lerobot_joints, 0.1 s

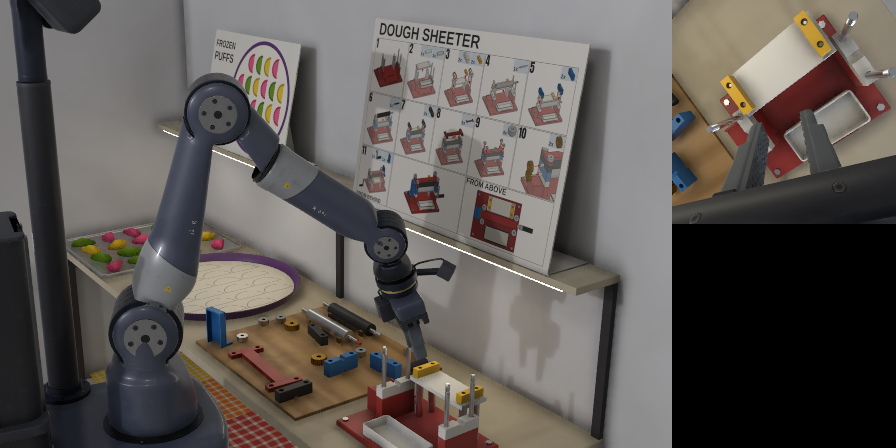R joints 17 25 100 12 39 -14, 499 -98 985, 31 5 -95, -18 -98 -11, 31. Torso joints 514. Base. Camera -227 -1352 1669, 40 87 -31, 91 -42 0
{"j1.pos": 16.6, "j2.pos": 24.7, "j3.pos": 99.8, "j4.pos": 12.4, "j5.pos": 39.4, "j6.pos": -13.9, "grip.pos": 28, "t1.pos": 514.4, "forward.pos": 0.0, "left.pos": 0.0, "turn_left.pos": 0.0}

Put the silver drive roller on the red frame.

{"j1.pos": 7.6, "j2.pos": 24.5, "j3.pos": 100.8, "j4.pos": 8.1, "j5.pos": 38.6, "j6.pos": 7.7, "grip.pos": 30, "t1.pos": 514.4, "forward.pos": 0.0, "left.pos": 0.1, "turn_left.pos": 0.0}
